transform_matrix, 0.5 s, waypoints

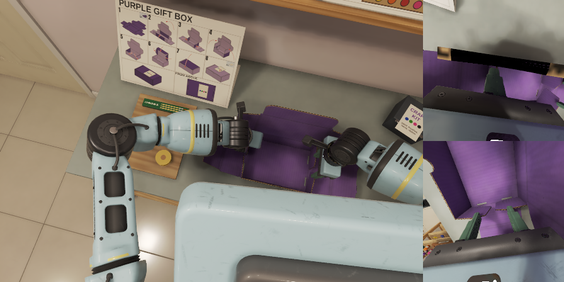R 514 -113 87, -1 5 -100, 100 4 -1, 58. L 545 116 78, 32 -20 -92, -3 -98 20, 0. Base. Camera 214 151 977, 31 8 -95, 27 -96 0
right matrix: -0.043 0.999 -0.008 0.514 0.998 0.044 0.050 -0.113 0.051 -0.006 -0.999 0.087; gripper: 0.058
left matrix: 0.946 -0.028 0.324 0.545 0.039 -0.979 -0.199 0.116 0.323 0.201 -0.925 0.078; gripper: 0.000
base: 0.000 0.000 0.000

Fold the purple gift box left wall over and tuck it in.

right matrix: -0.044 0.999 -0.006 0.511 0.998 0.044 0.042 -0.114 0.042 -0.004 -0.999 0.074; gripper: 0.046
left matrix: 0.958 -0.030 0.286 0.538 0.031 -0.978 -0.208 0.131 0.286 0.208 -0.935 0.096
